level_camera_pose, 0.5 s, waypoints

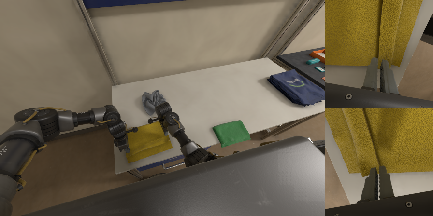R 23 737 318, 9 96 -26, -31 27 91, 5. L -214 741 209, 10 95 -29, 30 -31 -90, 7. Base. Head -14 54. Camera 1603, 0 81 58, 100 0 0
R506684329509596474469527591005 L446685302510595471530469410007 B500500500 E500500

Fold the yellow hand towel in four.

R505690329509596474469527591007 L446691302510595471530469410011
